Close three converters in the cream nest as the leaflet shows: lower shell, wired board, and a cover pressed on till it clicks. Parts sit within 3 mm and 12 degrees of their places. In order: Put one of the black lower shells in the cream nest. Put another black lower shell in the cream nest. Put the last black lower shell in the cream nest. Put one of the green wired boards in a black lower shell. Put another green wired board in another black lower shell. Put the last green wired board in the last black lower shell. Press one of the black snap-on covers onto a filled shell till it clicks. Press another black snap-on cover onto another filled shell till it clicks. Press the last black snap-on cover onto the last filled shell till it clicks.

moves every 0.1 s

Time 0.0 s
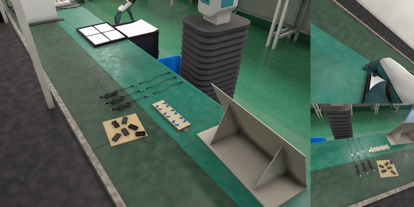C538 R446659676500600500412500453096t515488623i521606624m504606625r487607622l472604602e523610747

R500499499
Rm500498500
Ri498500500m500481499r500489501l500498501
Ri496500500m500456485r500458494l502476507
R501498498i495500500m502446462r502437467l506446496
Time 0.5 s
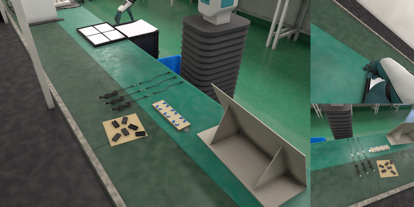C538 R445659677500600500412500453096t515488623i520606624m504592625r487598623l472602604e523610747

Rm502461457r503452448l507440467
Ri498500500m502484471l505464455
Rl501491466
R500499499m500499494l500501486
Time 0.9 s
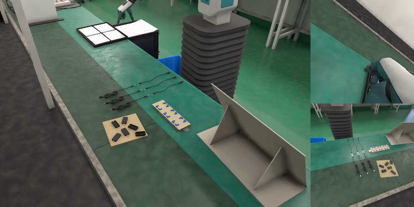C538 R446659676500600500412500453071t515488623i515605624m506543579r490540571l479538565e523609747

Rm500500495r500500498l500501496
Rr500500496l500501497 B501504503
Rr500500498l500500498 B503513509
Rr500500498 B506527518
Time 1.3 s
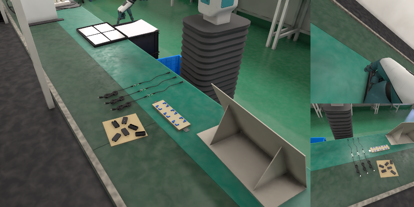C538 R446660674500600499412500452072t515488623i515606624m506543574r490540568l478539560e522609744

B508540528
B510551536
Rr500500499 B511558541
B512563543
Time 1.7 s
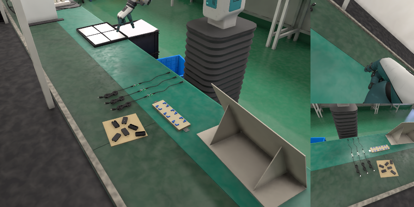C538 R449659645500600500417500445072t515488623i515606624m506543574r490540567l478539559e519609718

B512563544
B512562543
B511556539
B509547533
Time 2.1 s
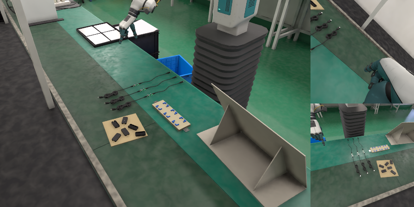C538 R459659597500600500425500434072t515488623i515606624m506543574r490540566l478539559e518609684

B507535525
B505522516
B503510508
B504509507
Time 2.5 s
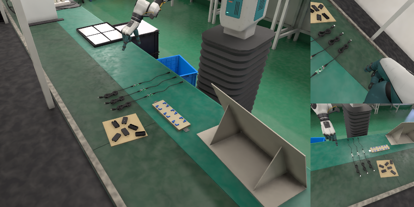C538 R465659579500600500429500430072t515488623i515606624m506543574r490540566l478539559e519609670

B509517513
B515530522
B520541531
B525550538
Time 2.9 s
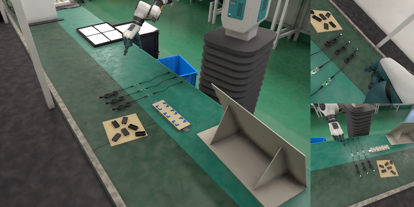C538 R469659561500600499433500426072t515488623i515606624m506543574r490540566l478539559e518609652

B528556542
B528558543
B527556542
B525552540
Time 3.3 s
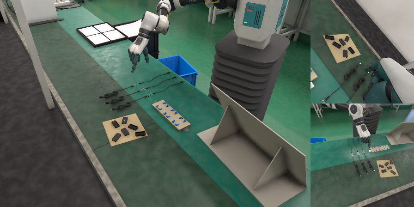C538 R483659517500600500443500418072t515488623i515606624m506543574r490540566l478539559e520609615

B523547536
B518538529
B513526520
B507514511
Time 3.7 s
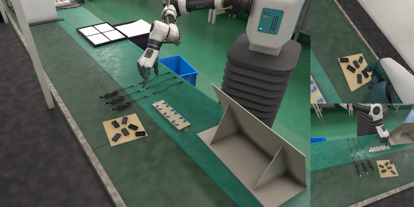C538 R495659488500600501450500413072t515488623i515606624m506543574r490540566l478539559e523609590

hold
hold
hold
hold
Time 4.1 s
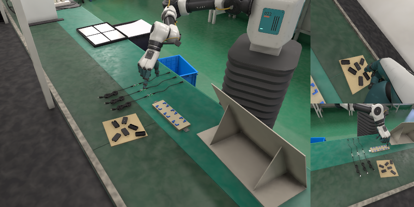C538 R495660488500600500451500413072t515488623i515606624m506543574r490540566l478539559e524609588

hold
hold
hold
hold
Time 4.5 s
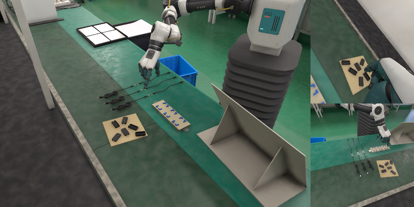C538 R496659487500600500451500413072t515488623i515606624m506543574r490540566l478539559e524609588

hold
hold
hold
R499498499
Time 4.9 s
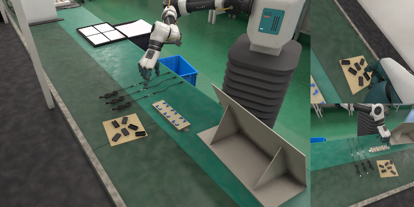C538 R496659487500600500451500413072t515488623i515606624m506543574r490540566l478539559e524609588

R493498499499501501500
R485498499498502503500
R478499499497503504500
R473501499497503504500
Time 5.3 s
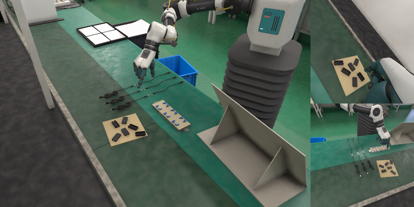C538 R488659487496600497448495415072t515488623i515606624m506543574r490540566l478539559e524612588

R469503499497504504500
R466506499497504504500
R465510499497504504500
R468515498498504504500
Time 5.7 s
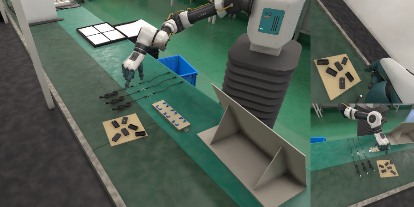C538 R474663487491599493444489418072t515488623i515606624m506543574r490540566l478539559e528627582

R472520495499503503500
R478525491499502501500
R485529486500501500500
R492531480501499499500
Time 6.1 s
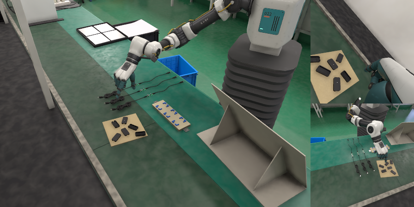C538 R465674482491599493442489419072t515488623i515606624m506543574r490540566l478539559e533642568

R500531475502497499500
R506529470502496498500
R512527468502495498500
R515523467502494498500
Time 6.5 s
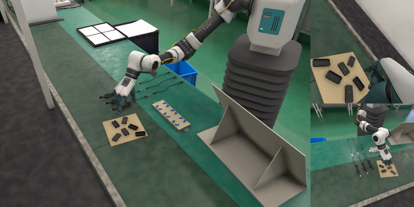C538 R468687470495600495447493415072t515488623i515606624m506543574r490540566l478539559e539651549

R516518470502493498500
R516513473501494498500
R514509479501495498500
R511505485501496499500
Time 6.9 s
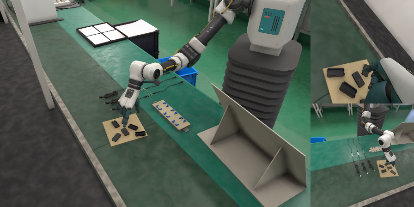C538 R474693459499600497454497411072t515488623i515606624m506543574r490540566l478539559e543653537

R506501492
hold
hold
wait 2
R502497500
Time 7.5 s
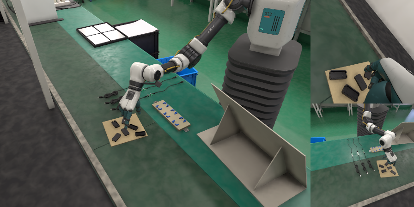C538 R474693458499600497455497411072t515488623i515606624m506543574r490540566l478539559e544653534

R503496501
hold
R501497501
hold
